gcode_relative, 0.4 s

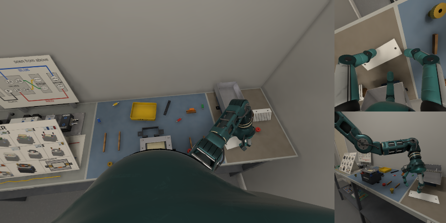R 335 -400 921, 0 0 -100, 79 61 0, 74, tips 0 -45 152, 39 22 153, -39 23 153. Base. Camera 97 -11 1688, 51 -8 -86, -16 -99 0

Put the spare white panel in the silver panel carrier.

G91 G1 X-2.7 Y-1.7 Z-22.1 A0.0 B0.0 C0.0 S73.4
